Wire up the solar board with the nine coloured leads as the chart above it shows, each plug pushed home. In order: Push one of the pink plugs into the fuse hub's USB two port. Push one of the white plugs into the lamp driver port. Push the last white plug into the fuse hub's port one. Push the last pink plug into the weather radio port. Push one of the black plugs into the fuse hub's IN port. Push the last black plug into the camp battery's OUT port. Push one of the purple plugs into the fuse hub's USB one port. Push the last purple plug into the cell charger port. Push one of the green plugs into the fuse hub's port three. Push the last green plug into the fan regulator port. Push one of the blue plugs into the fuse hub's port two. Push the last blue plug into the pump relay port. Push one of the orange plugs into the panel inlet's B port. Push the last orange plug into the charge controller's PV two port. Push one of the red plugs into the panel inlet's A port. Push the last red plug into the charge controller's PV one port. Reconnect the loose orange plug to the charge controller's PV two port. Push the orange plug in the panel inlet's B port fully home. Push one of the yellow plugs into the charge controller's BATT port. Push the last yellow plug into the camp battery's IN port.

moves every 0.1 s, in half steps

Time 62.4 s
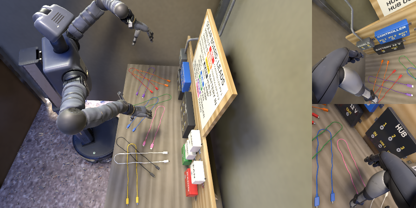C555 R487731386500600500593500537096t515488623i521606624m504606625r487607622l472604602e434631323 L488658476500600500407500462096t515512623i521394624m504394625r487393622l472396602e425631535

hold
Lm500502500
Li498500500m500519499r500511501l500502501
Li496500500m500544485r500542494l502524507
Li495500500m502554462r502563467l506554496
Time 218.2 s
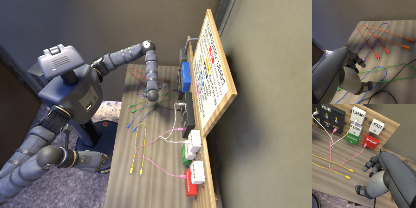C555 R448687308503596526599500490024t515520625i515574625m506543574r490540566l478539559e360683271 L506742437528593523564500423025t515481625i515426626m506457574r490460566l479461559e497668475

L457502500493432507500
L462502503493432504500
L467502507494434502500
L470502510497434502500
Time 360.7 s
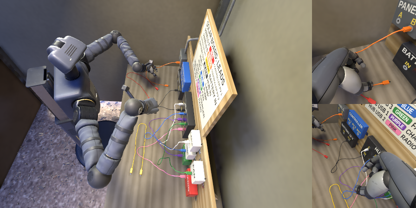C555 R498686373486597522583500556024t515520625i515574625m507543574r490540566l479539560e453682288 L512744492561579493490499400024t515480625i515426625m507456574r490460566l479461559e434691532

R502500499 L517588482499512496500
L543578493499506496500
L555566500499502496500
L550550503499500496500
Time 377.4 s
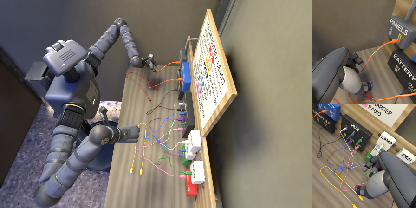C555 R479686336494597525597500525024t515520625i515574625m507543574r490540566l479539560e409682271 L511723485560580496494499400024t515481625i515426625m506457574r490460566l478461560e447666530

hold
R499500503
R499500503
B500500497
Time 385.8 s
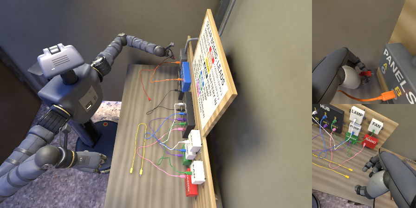C555 R447686307503597526599500488024t515520625i515574625m507543574r490540566l479539560e357682272 L548727526563578504507499400000t513464625i516442626m506455563r490457556l478458551e447696533

hold
Lt506468486i506532484
Lt504476491i504525490m500500499r500500499
Lt504483494i503518493
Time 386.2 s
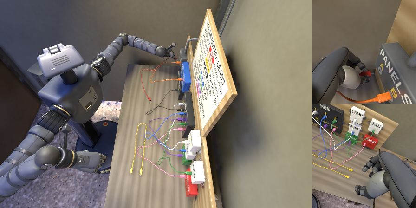C555 R447686307503597526599500488024t515520625i515574625m507543574r490540566l479539560e357682272 L550728526563577504507500400001t513464625i516442627m506455563r490457556l478458551e449695533

hold
Lt503482494
L502498499
hold
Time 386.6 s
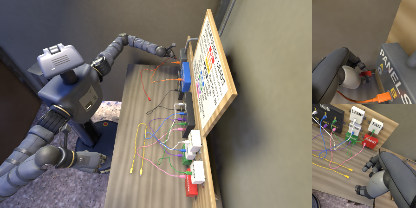C555 R447686307503597526599500488024t515520625i515574625m507543574r490540566l479539560e357682272 L550728526563577504507500400001t513465625i517442626m506455562r490457555l478458551e449695533

hold
hold
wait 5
L503496498500494500500
L508490497500488500500t503480493i502519492m500500501
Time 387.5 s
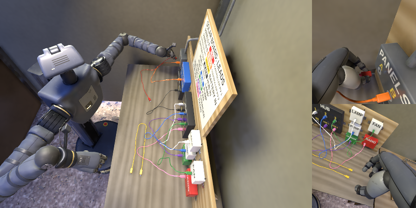C555 R447686307503597526599500488024t515520625i515574625m507543574r490540566l479539560e357682272 L550727526563577505508499400001t513465625i517442626m506455562r490457555l478458551e450695532

L511488498500486500500
L511490498500486500500
L509496499
L507498500
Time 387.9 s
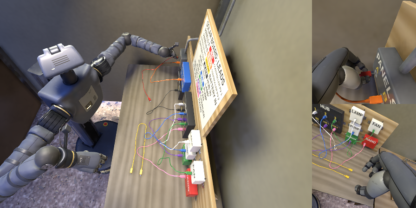C555 R447686307503597526599500488024t515520625i515574625m507543574r490540566l479539560e357682272 L553725525563577510517499401001t513465625i516442626m506455563r490457555l478458551e455693530

L506500501
L504500499
L506502498
L506502498500498500500
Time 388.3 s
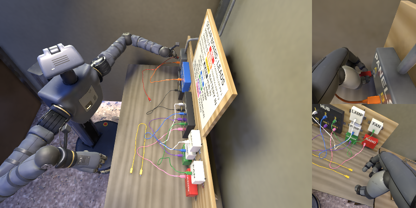C555 R447686307503597526599500488024t515520625i515574625m507543574r490540566l479539560e357682272 L554725525562577510517499401001t513465625i516442626m506455563r490457555l478458551e456692530

L504502499
Lt504477492i504523491
Lt505474490i505526489
Lt505471487i505530486
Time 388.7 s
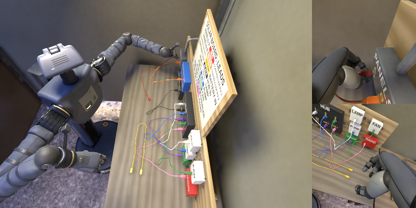C555 R447686307503597526599500488024t515520625i515574625m507543574r490540566l479539560e357682272 L554725525562577511518499402000t512463624i518441627m506455563r490457555l478458551e457692530

L503500498t506469486i505534483
L503500498t507466484i506536481
Lt508465482i507538479
R500500500 L505502497
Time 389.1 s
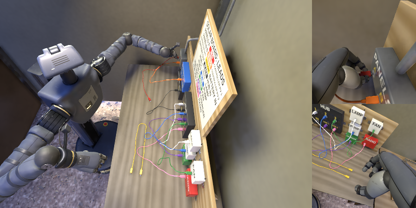C555 R447686307503597526599500488024t515520625i515574625m507543574r490540566l479539560e357682272 L554725525562577511518499402000t512463624i516441626m506455563r490457555l478458551e457692529

L507504496500498500500
hold
L508504497500498500500
L508504497
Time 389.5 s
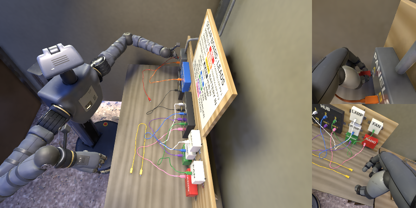C555 R446686307503597526599500488024t515520625i515574625m507543574r490540566l479539560e357682272 L554726525562577512520499402000t512462624i516441626m506455563r490457555l478458551e458691529

L508504495
L510504493500498500500
L513506494
L515506493500498500500
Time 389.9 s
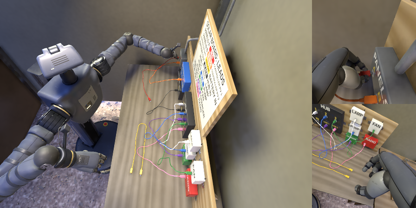C555 R446686307503597526599500488024t515520625i515574625m507543574r490540566l479539560e357682272 L555726525562577514522500403000t511462624i516441627m506455563r490457555l478458551e459691528

L516506492500496500500
L518508491500496500500t510467483i508538479
L520506490498496501500
L522506490498496501500
